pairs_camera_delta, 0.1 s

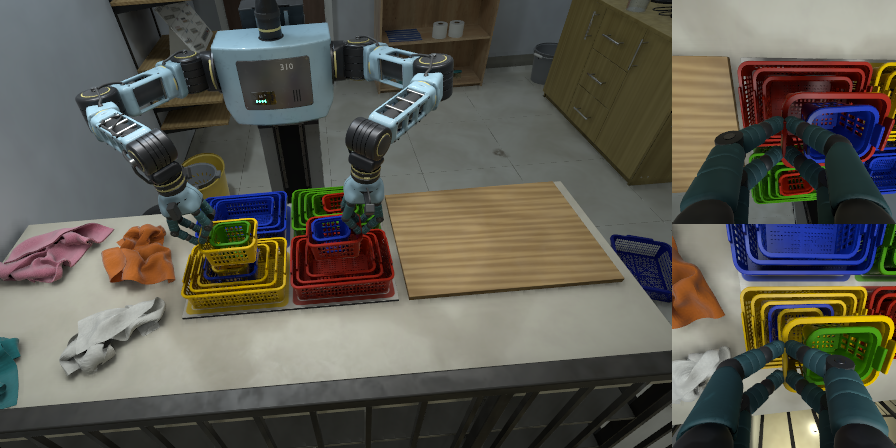R -306 22 891, 16 71 69, 99 -16 -6, 0, tips 19 -6 130, 19 8 130, -19 8 130, -19 -6 130. L 56 -2 901, -3 72 69, -100 3 -6, 0, tips 19 7 130, 19 -7 130, -19 -7 130, -19 6 130. Base. Camera 806, -5 -72 -70

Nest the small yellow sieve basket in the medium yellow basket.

R: position x=-15 y=+1 z=+0 rotation rx=+0.0 ry=+0.0 rz=-0.1 thumb thumb_x=+0 thumb_y=+19 thumb_z=-11 index index_x=+0 index_y=-32 index_z=-23 middle middle_x=+0 middle_y=-32 middle_z=-23 ring ring_x=+0 ring_y=+30 ring_z=-21 | L: position x=+2 y=+9 z=+9 rotation rx=+0.7 ry=-1.7 rz=+0.3 grip=+1 thumb thumb_x=+0 thumb_y=-20 thumb_z=-11 index index_x=+0 index_y=+33 index_z=-26 middle middle_x=+0 middle_y=+32 middle_z=-23 ring ring_x=+0 ring_y=-31 ring_z=-22 | base forward=+0 left=+0 turn_left=+0.0
